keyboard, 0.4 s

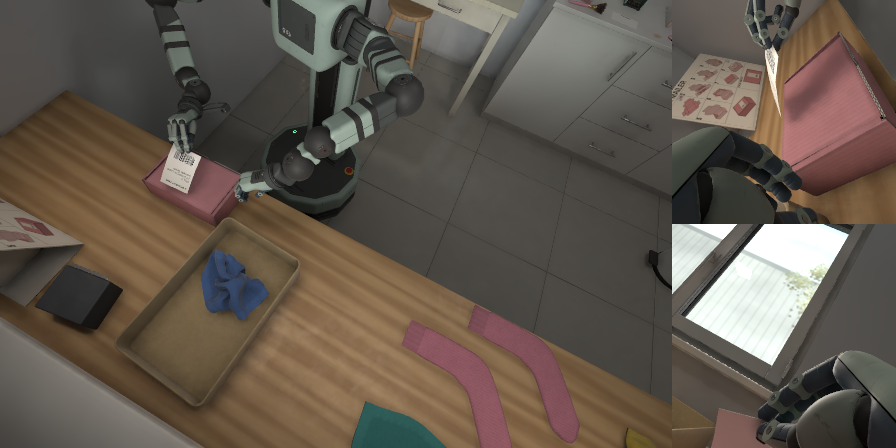R -311 744 571, 10 51 -86, -26 -82 -51, 0, tips 12 34 105, 20 44 105, 5 48 105, -8 35 53. L -136 787 475, -14 99 0, 99 14 -3, 16, tips 13 -26 104, 17 -54 105, 3 -54 105, -11 -54 102. Base. Camera 1664, 10 89 45, 99 -11 0

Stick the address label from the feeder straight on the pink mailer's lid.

R> d6 f12 w2 q2
